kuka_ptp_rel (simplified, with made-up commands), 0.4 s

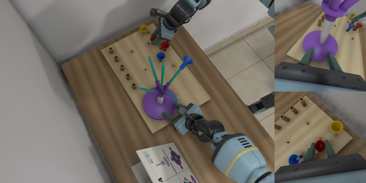R joints 118 85 -96 115 -118 66 -124, 502 -494 52, 47 -18 -87, -34 -94 1, 32. L joints 127 6 -117 87 67 -16 39, 560 -156 49, 33 -71 -62, -91 -41 0, 49. Torso joints 379. Base. Camera 738 106 973, -8 -38 -92, -94 33 -6

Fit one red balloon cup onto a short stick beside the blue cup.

R: PTP_REL {A1 3.23, A2 -1.69, A3 4.75, A4 -1.32, A5 7.78, A6 4.71, A7 -3.99}
R: GRIP(27.2)
L: PTP_REL {A1 0.01, A2 -0.02, A3 -0.06, A4 -0.05, A5 0.13, A6 0.07, A7 -0.09}
L: GRIP(49.8)
